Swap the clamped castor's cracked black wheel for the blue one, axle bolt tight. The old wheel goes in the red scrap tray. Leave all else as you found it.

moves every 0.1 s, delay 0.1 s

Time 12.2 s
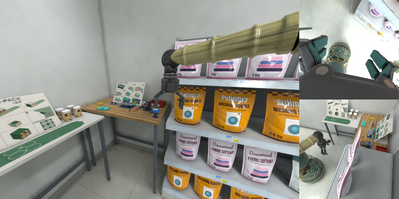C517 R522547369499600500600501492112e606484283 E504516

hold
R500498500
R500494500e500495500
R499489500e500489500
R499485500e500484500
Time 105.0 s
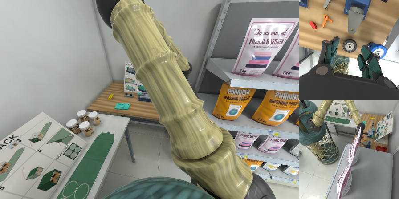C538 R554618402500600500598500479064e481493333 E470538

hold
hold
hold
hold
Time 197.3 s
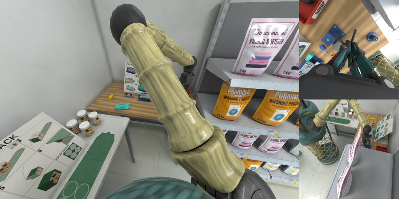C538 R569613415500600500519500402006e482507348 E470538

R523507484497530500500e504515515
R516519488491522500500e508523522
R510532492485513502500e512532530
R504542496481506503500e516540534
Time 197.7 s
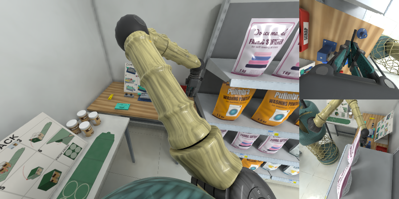C538 R577617410499600494483494402006e484513354 E470538

R502545498479501504500e519542534
R500538498483500504500e516536527
R500527499488500503500
R499517499
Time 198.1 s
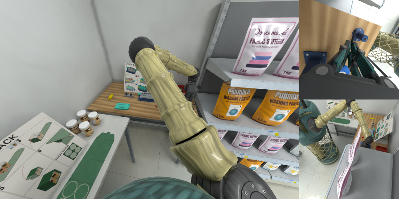C538 R578636408492594465479465409006e492532368 E470538

R499511499
R499506502500500500500
R501504505
R502504507504500499500
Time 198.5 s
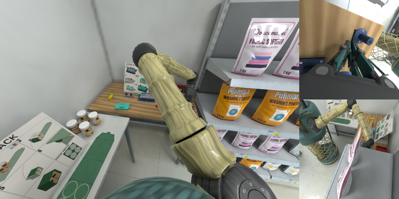C538 R578641409492592462480461410006e494534371 E470538

R501504507508500498500
R500504505512500497500
R500507504514499497500e491492492
R500509504515499497500e490491491
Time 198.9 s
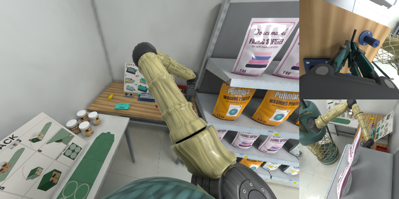C538 R578642412494596471479471407006e493532369 E470538

R500510503516500496500e490489490
R500509501516500496500e492488490
R500507500514500497500
R500506499508500498500
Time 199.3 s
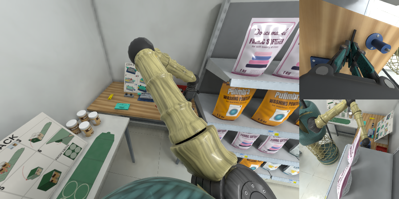C538 R579646413499600496479496402007e489526365 E470538

R500503500503500499524
hold
hold
hold
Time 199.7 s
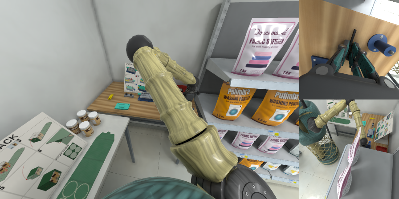C538 R579647413500600501478501402029e488526364 E470538

hold
hold
hold
R500488500
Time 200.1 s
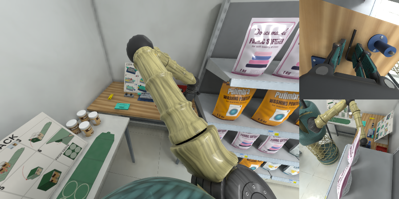C538 R579647413500600501479501402031e488526364 E470538

R500476499500500500540
R499464499500500500540e495485489
R499457499500500500540e493483486
R499453501500500500533e494480484
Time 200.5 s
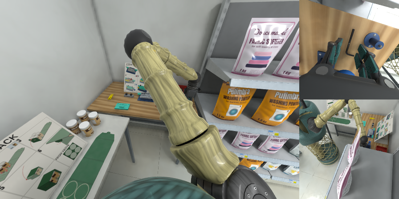C538 R579633413500600501479501402068e486519359 E470538

R500453500e495480484
R500454499e496481485
R500456499e497482486
R500465500e498487489
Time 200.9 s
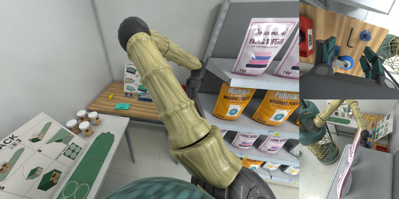C538 R579614413500600501479501402080e484511353 E470538

R499476500
R500488500
R500496500
hold
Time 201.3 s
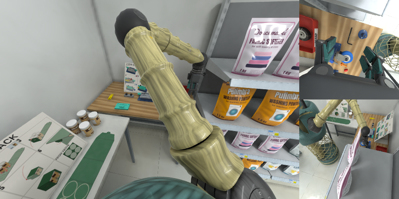C538 R579607413500600501479501402080e484508350 E470538

hold
hold
hold
hold
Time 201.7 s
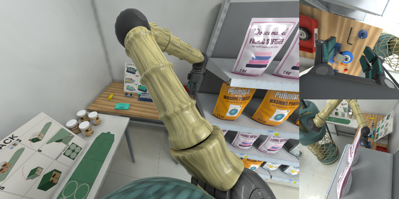C538 R579607413500600500479501402080e484508350 E470538

hold
hold
hold
hold
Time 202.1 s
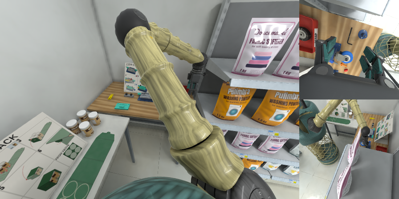C538 R579607413500600500479500402080e484508350 E470538

done
